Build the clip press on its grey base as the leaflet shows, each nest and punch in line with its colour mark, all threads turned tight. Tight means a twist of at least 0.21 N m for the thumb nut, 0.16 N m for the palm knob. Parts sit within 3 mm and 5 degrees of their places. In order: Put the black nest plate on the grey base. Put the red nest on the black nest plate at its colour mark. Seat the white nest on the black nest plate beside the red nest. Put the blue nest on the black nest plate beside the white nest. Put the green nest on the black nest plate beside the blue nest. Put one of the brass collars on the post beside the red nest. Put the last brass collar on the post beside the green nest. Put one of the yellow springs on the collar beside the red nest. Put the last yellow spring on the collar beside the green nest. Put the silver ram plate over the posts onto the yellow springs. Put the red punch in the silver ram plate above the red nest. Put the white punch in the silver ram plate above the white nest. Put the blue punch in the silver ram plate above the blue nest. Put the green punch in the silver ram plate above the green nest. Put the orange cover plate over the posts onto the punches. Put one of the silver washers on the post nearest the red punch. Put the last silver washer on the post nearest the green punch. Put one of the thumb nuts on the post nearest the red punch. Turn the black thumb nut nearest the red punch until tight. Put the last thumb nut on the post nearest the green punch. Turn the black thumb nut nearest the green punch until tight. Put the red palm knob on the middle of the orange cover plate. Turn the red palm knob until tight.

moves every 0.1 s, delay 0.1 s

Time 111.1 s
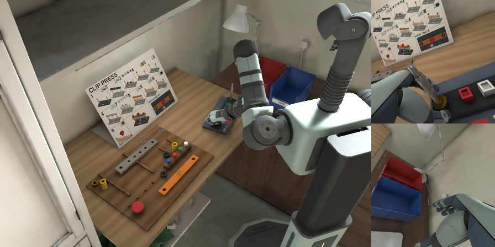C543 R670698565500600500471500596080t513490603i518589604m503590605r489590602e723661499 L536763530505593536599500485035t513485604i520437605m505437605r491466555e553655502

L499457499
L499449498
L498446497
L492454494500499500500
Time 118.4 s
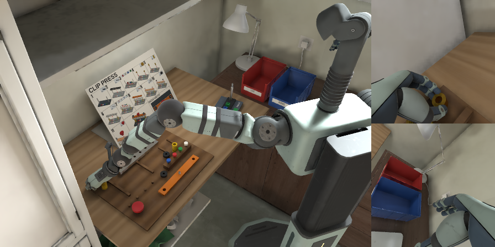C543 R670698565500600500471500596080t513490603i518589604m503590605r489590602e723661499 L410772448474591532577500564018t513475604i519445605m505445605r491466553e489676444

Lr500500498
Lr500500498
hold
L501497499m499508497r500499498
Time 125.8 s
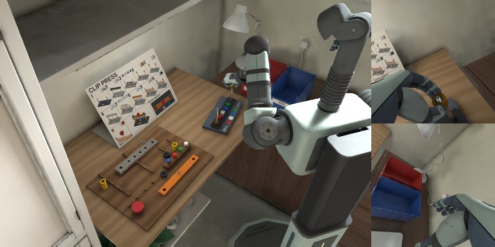C543 R670698565500600500471500596080t513490603i518589604m503590605r489590602e723661498 L557746574515592536590503456017t511475604i520445605m506445605r491464547e562653500

hold
hold
Lm500510495
L500500499t503485495i498509497m501506497r500499499
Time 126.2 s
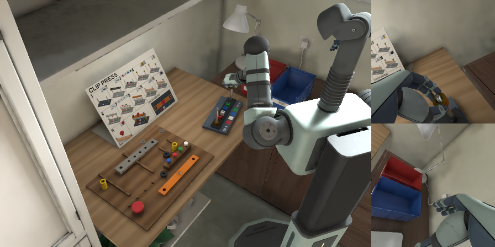C543 R670698565500600500471500596080t513490603i518589604m503590605r489590602e723661498 L557746573515592536590503456016t513475604i520445605m504447604r491464547e562653501

L500502499
L500507499
L500513499t502484495e495513508
L500519500e491518511
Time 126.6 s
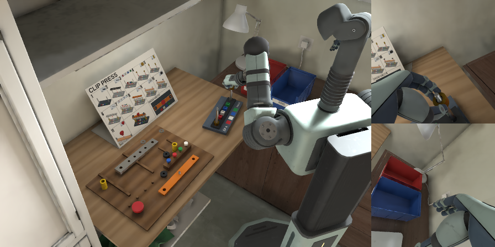C543 R670698565500600500471500596080t513490603i518589604m503590605r489590602e723661498 L557748573515592536590503456017t514476604i520445605m505447604r491463547e562654501

L499523500e494520511
L500523499e499520510
L500523499
L500521499t501484495m500506498
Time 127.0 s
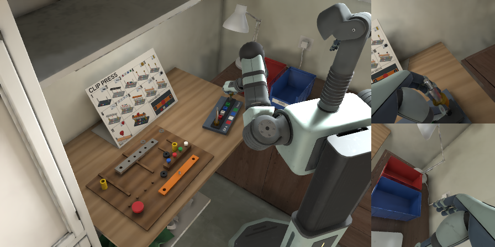C543 R670698565500600500471500596080t513490603i518589604m503590605r489590602e723661499 L557759574515592536590503456017t513476604i520445605m505447604r491463547e560663506

L500518499
L500514499t502482494i499510497m500507497
L500509499t502484495i499509497m500506497
L500505499t501489497i499507498m500504498
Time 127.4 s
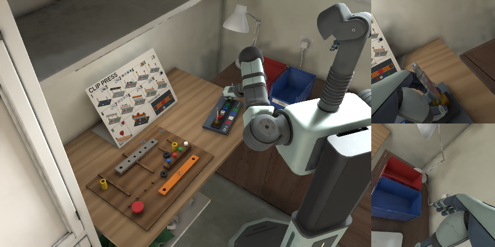C543 R670698565500600500471500596080t513490603i518589604m503590605r489590602e723661498 L557765574515592536590503456017t513476604i520445605m505446604r491463547e560667508

Lt500497500i499502500m500501500
Lt500501500i499500500m500500501
Li500499500m500499500
L499499499t501500500i500499500m500499500
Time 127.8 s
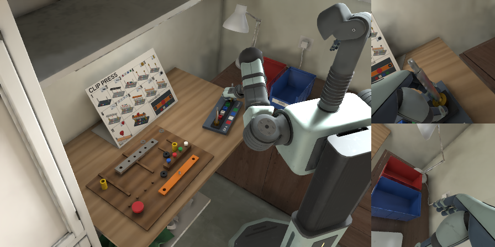C543 R670698565500600500471500596080t513490603i518589604m503590605r489590602e723661498 L557766574515592536590503456020t512477604i520444605m504446605r491463547e560668508

Lt501501500i500499500m500499500
Lt501503500i500497500m500496500
Lt500507500i500494500m500493500r500501503
Lt500506500r500502505
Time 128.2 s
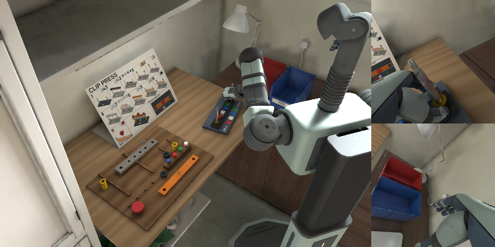C543 R670698565500600500471500596080t513490603i518589604m503590605r489590602e723661498 L557766574515592536590503456027t513481604i520440605m504441604r491463547e560668508

Li500497500m501496501r500502505
Lr500502505
Lr500501504
hold
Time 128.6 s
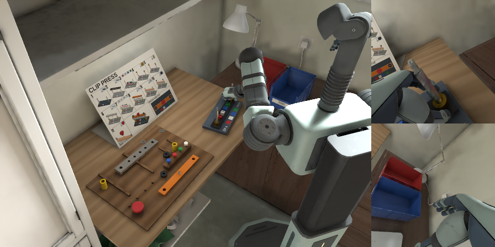C543 R670698565500600500471500596080t513490603i518589604m503590605r489590602e723661498 L557766574515592536590503456034t512484604i520437605m505437605r491466553e560668508

Lr500500502
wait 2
L500491499
L500481499
L499466498
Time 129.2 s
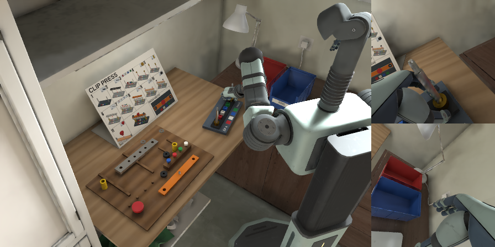C543 R670698565500600500471500596080t513490603i518589604m503590605r489590602e723661498 L557765574515592536590503456034t512485604i520437605m505437605r491466555e560668508

L499454498
L498445498
L498445497
L492454491
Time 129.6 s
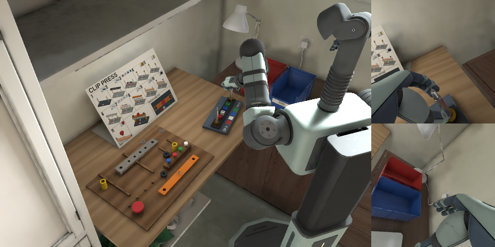C543 R670698565500600500471500596080t513490603i518589604m503590605r489590602e723661498 L557748574515592536590503456034t513485604i520437605m505437605r491466556e559655502

L484466484499500501500
L473483474498500501500
L464496466497500501500
L459503462497500501500
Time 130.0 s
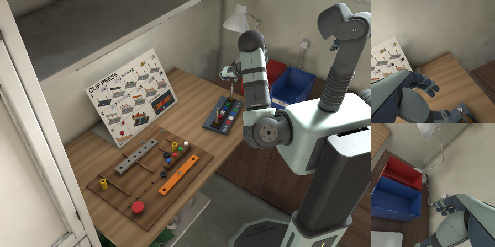C543 R670698565500600500471500596080t513490603i518589604m503590605r489590602e723661499 L549733566514593535590503456034t513485604i520437605m505437605r491466556e550641490

L458505461497501501500
L458506460496501502500
L459506459496500502500t500499500
L458506459497500501500
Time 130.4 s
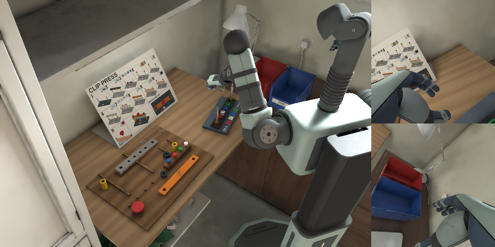C543 R670698565500600500471500596080t513490603i518589604m503590605r489590602e723661498 L531736549512595530589503455034t513485604i520437605m505437605r491466556e537638481

L458506460497500501500
L457506460497500502500
L458505460497500502500
L458505460497500501500
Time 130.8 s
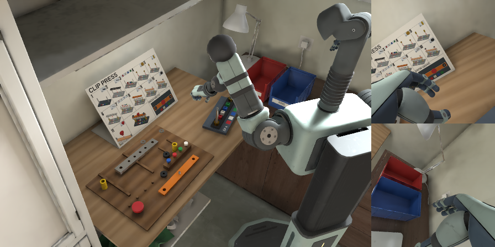C543 R670698565500600500471500596080t513490603i518589604m503590605r489590602e723661498 L514738533510596526589502455034t513484604i520437605m505437605r491466556e523637468

L458506460496500501500
L458506459496500502500
L458505459497500502500
L459506459497500502500
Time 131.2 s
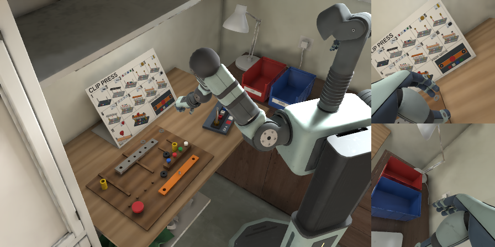C543 R670698565500600500471500596080t513490603i518589604m503590605r489590602e723661498 L499741518509597521589502455034t513484604i520437605m505437605r491466556e513639455

L460507460496500501500e490505465
L459507459496500501500e501498478
L459505460496501502500e507493490
L458505460497501502500e506494497
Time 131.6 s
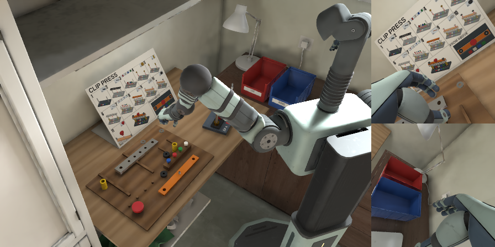C543 R670698565500600500471500596080t513490603i518589604m503590605r489590602e723661499 L479744500508598516589501454034t513484604i520437605m505437605r491466556e509641439

L459506460497500502500e503497505
L459507459497500502500i500501500m500501500e500500511
L459506459497500502500e497504516
L460505460497500501500e493508519
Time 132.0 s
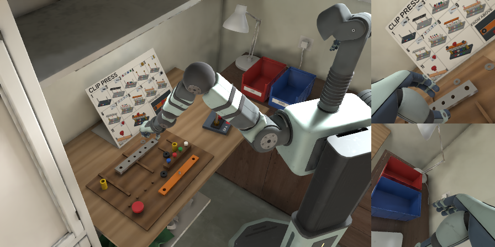C543 R670698565500600500471500596080t513490603i518589604m503590605r489590602e723661499 L464747485505599512588501453033t513484604i520437605m505438605r491466556e510640441

L460505461497500501500e489514519
L460506461497500502500e485520517
L460507461497500502500e482524512
L459506460497500502500e480526499
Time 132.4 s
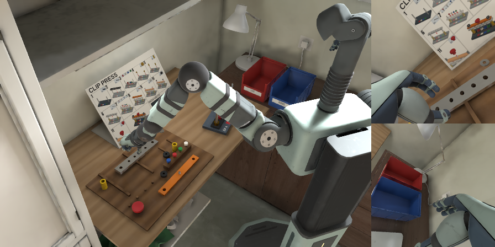C543 R670698565500600500471500596080t513490603i518589604m503590605r489590602e723661499 L444749467503600507588501453033t513484604i520438605m505438605r491466556e504648449

L460506460497500501500e480526486
L461507461497500501500t500499500
L465509464498500502500
L474514473498500502500
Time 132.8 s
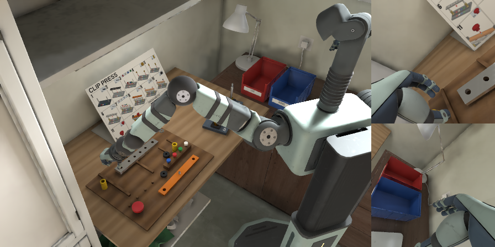C543 R670698565500600500471500596080t513490603i518589604m503590605r489590602e723661499 L429752452502600503588500452033t513484604i520438605m505438605r491466556e497656444

L483518483
L492516492
L498512497
L501505499
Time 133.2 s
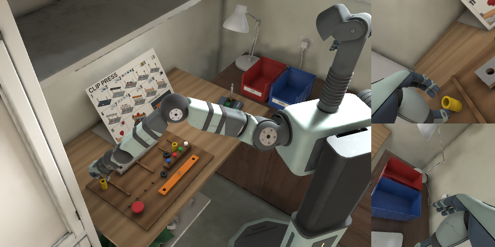C543 R669698565500600500471500596080t513490603i518589604m503590605r489590602e723661499 L420759444501600501588500452032t513483604i520438605m505438605r491466556e492666438

hold
L502499500
hold
hold
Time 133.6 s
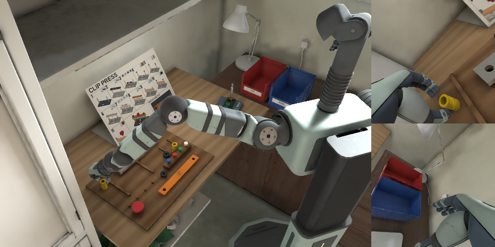C543 R670698565500600500471500596080t513490603i518589604m503590605r489590602e723661499 L420761444500600501588500452032t513483604i520438605m505438605r491466556e492667438

hold
L502499500
hold
L502499500
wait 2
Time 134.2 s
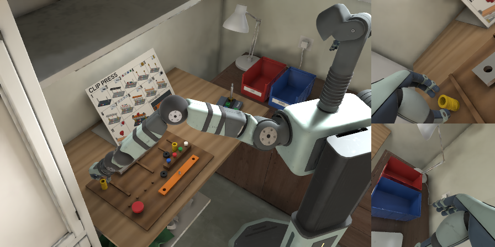C543 R670698565500600500471500596080t513490603i518589604m503590605r489590602e723661499 L421761445500600501588500452032t513483604i520438605m505438605r491466556e492667438

hold
L500500500
L499502500499501500500
L499503500
L499504500
